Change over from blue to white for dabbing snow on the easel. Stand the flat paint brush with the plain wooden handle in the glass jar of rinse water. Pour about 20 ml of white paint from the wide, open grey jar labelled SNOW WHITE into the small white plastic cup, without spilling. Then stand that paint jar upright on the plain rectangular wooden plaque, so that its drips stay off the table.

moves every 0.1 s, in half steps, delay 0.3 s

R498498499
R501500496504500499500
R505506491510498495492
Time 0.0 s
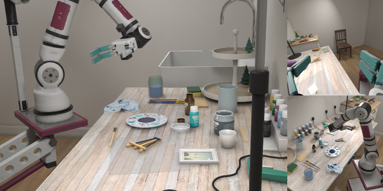C516 R468557583453515413413512548120e433489650

R509514486519498494500
R515520482528498493494
R519524477531496490500
R519526475534494488495
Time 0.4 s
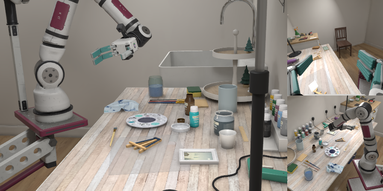C516 R469558582454520413413511549112e433489650

R521526478534494487500
R520524479534494488494
R519524477532492488500
R519524477532492486495
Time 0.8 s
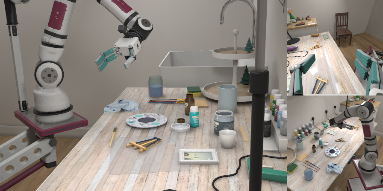C516 R473565577459543420413506548103e430488646

R521524478532492486500
R521524478532490486495
R521526478532490486500
R519524477532490486493
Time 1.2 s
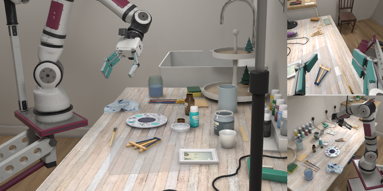C516 R478571573467565432411502545092e428487643

R515526480532490486500
R509528486531488485490
R500534494530486487500
R490540503530486487488
